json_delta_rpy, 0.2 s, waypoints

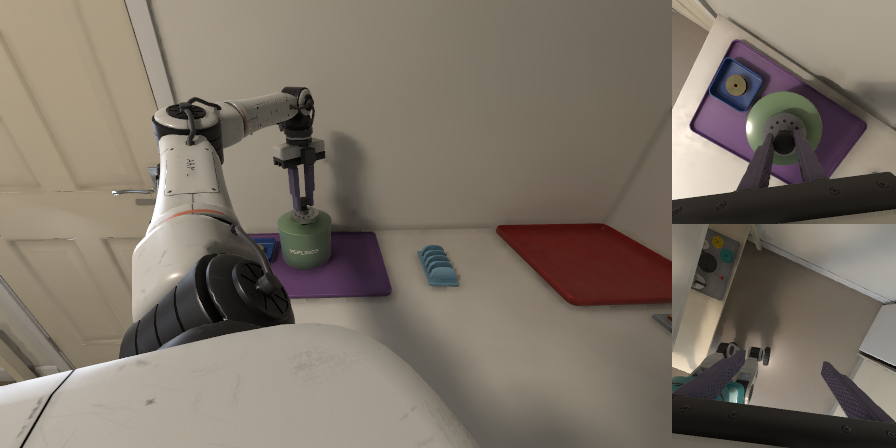R 372 -334 401, 0 0 -100, 0 -100 0, 128. L 204 766 184, 0 0 -100, 90 44 0, 32. Base. Head 73 30. Camera 96 86 514, 25 83 -50, 96 -28 0

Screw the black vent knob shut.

{"right": {"position": {"x": 0.0, "y": 0.6, "z": 0.2}}, "left": {"position": {"x": 0.0, "y": -0.2, "z": -3.9}, "rotation": {"roll": 0.0, "pitch": 0.0, "yaw": -27.5}, "grip": 0.19}, "base": {"forward": 0.1, "left": 0.0, "turn_left": 0.0}}
